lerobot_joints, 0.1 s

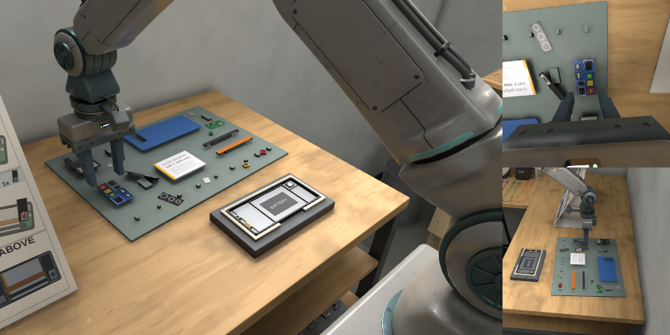R joints -14 46 0 84 0 49 9, 634 144 40, 0 0 -100, -8 100 0, 43. Torso joints 528. Camera 33 378 479, 59 -58 -56, -67 -74 7
{"j1.pos": -13.9, "j2.pos": 46.4, "j3.pos": 0.2, "j4.pos": 84.3, "j5.pos": 0.0, "j6.pos": 49.2, "j7.pos": 9.5, "grip.pos": 39, "t1.pos": 528.0}

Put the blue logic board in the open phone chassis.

{"j1.pos": -14.0, "j2.pos": 47.5, "j3.pos": 0.3, "j4.pos": 84.4, "j5.pos": -0.1, "j6.pos": 47.9, "j7.pos": 9.5, "grip.pos": 39, "t1.pos": 528.0}
